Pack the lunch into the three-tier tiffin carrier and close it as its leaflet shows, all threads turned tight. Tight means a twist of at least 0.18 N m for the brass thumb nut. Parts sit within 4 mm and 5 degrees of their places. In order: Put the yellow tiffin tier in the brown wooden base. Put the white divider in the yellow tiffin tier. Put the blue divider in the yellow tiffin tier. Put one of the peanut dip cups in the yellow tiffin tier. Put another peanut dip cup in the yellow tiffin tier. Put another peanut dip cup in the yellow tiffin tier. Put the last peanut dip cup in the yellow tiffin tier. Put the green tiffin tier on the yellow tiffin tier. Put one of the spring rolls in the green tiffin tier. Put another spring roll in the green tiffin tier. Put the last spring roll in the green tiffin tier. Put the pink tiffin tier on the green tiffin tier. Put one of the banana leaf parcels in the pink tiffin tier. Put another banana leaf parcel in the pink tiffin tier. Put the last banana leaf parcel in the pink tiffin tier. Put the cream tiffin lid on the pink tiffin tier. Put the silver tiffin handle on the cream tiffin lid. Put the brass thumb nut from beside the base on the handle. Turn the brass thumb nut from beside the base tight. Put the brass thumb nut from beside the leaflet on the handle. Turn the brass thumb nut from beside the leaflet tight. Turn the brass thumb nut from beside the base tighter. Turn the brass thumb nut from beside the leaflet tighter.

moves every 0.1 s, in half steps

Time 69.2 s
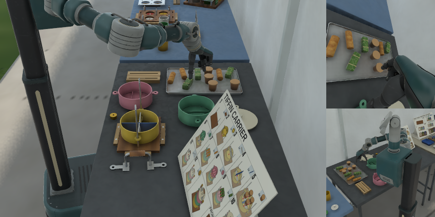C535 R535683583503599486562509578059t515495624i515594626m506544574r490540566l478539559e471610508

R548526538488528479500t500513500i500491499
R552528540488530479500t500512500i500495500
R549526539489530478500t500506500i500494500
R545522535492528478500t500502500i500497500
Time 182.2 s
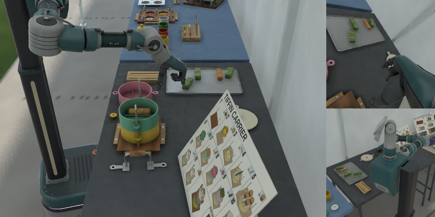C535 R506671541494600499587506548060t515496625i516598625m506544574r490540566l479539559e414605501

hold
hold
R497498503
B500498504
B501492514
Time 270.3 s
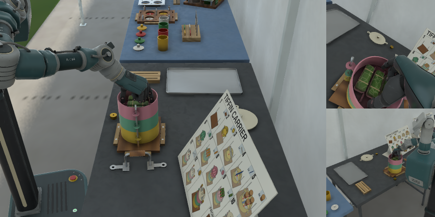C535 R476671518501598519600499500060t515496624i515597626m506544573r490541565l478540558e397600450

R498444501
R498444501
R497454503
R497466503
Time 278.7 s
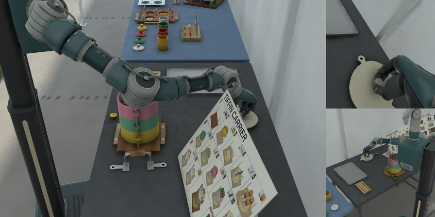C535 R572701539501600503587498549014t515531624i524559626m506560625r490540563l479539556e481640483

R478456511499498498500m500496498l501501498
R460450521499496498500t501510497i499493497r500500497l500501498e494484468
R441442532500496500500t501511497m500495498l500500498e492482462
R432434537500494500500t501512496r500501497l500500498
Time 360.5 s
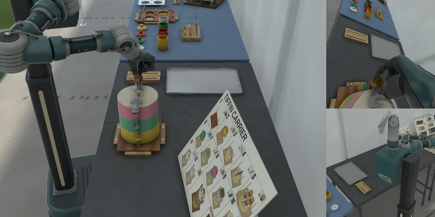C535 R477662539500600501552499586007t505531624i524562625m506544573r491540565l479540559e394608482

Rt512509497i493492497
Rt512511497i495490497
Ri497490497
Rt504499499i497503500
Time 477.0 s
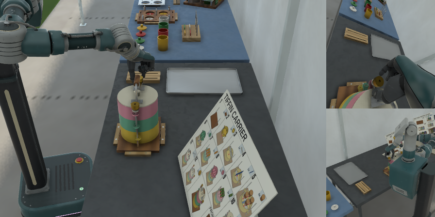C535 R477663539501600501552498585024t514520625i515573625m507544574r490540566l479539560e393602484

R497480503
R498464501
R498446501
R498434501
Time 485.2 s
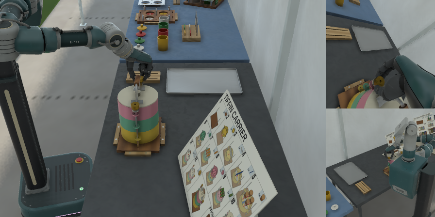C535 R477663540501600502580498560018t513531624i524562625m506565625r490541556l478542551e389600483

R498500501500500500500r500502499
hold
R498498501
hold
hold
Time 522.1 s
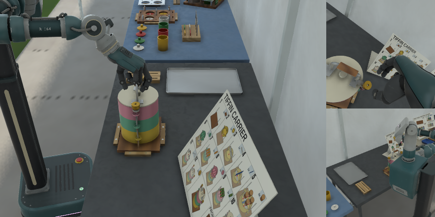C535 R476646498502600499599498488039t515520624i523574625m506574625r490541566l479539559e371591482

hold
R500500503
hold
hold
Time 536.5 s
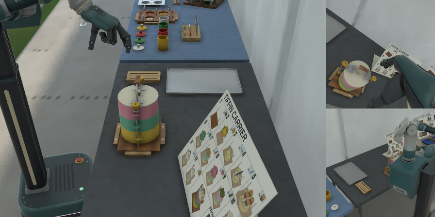C535 R457621514502600499599498488096t515488623i524604625m506606625r490541566l479539559e358589485

hold
hold
hold
hold
hold
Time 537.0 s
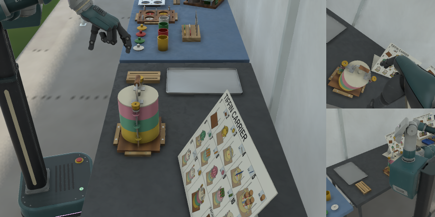C535 R457621514502600499599498488096t515488623i524604625m506606625r490541566l479539559e358589485

hold
hold
hold
hold
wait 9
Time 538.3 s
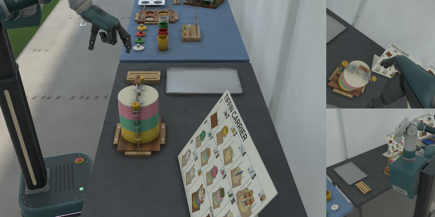C535 R457621514502600499599498488096t515488623i524604625m506606625r490541566l479539559e358589485

hold
hold
hold
hold
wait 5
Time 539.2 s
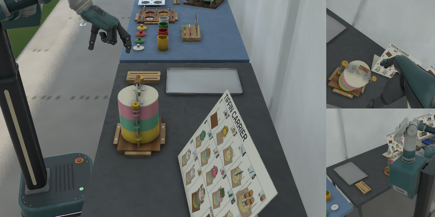C535 R457621514502600499599498488096t515488623i524604625m506606625r490541566l479539559e358589485

hold
hold
hold
hold
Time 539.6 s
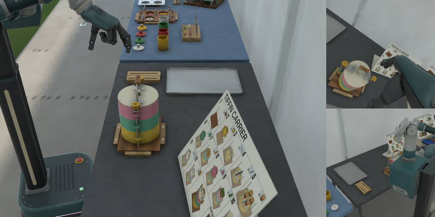C535 R457621514502600499599498488096t515488623i524604625m506606625r490541566l479539559e358589485

hold
hold
hold
hold
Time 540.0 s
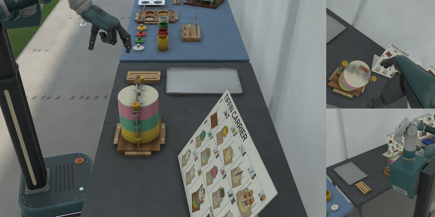C535 R457621514502600499599498488096t515488623i524604625m506606625r490541566l479539559e358589485

hold
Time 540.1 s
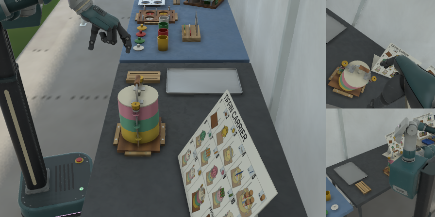C535 R457621514502600499599498488096t515488623i524604625m506606625r490541566l479539559e358589485

hold
hold
hold
hold
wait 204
done
